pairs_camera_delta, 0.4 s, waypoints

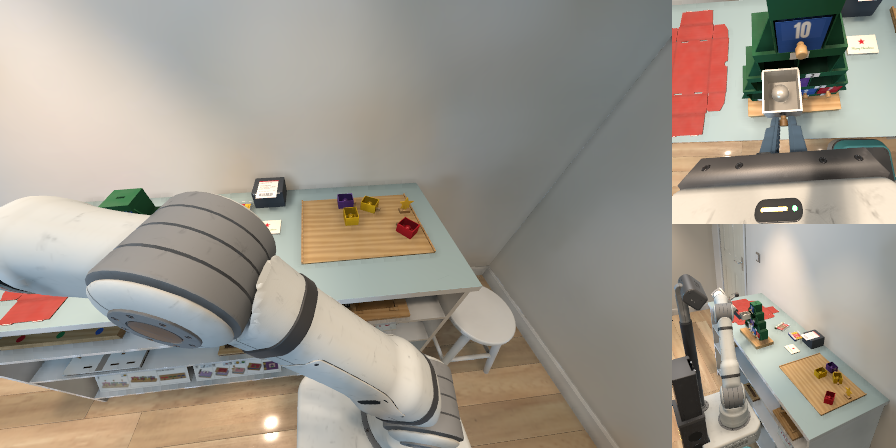R -487 90 473, -7 21 97, 99 -11 10, 11. Base. Camera 584, 0 -72 -69

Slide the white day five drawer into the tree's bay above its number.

position x=-2 y=-6 z=+6 rotation rx=+1.0 ry=-1.1 rz=-0.3 grip=-11 | base forward=+0 left=+0 turn_left=+0.0
